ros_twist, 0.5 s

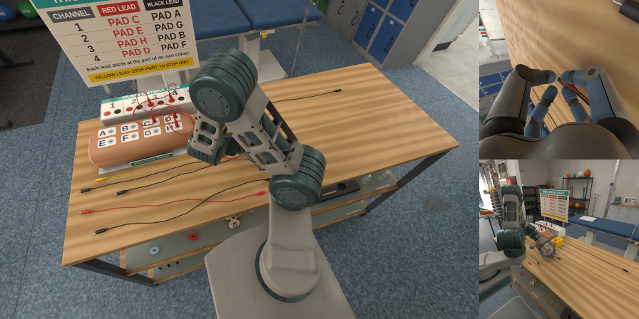R 450 -123 868, 16 -78 -60, 60 56 -56, 20, tips 0 -20 156, 19 0 156, 0 19 156, -17 0 155. Base. Head -18 56. Camera 8 141 1527, 53 -17 -83, -31 -95 0

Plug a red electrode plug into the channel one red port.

twist: {linear: {x: -0.001, y: 0.000, z: 0.006}, angular: {x: 0.00, y: 0.00, z: 0.00}}
gripper: {position: 0.017}
thumb: {thumb_x: 0.000, thumb_y: 0.002, thumb_z: 0.000}
index: {index_x: 0.000, index_y: 0.000, index_z: 0.000}
middle: {middle_x: 0.000, middle_y: 0.000, middle_z: 0.000}
ring: {ring_x: 0.002, ring_y: 0.000, ring_z: 0.000}
cmd_vel: {linear: {x: 0.000, y: 0.000}, angular: {z: 0.000}}
head: {pan: 0.00, tilt: 0.00}
